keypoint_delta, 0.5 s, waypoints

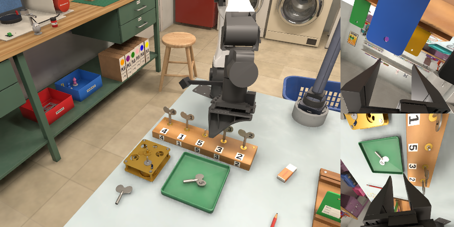R 101 470 541, -4 95 -31, 37 30 88, 28. L 525 445 326, -66 21 -72, 75 26 -61, 75. Camera 576, -1 60 80, 100 2 0

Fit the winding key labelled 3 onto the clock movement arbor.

R487499541602498517616469525 L500500500
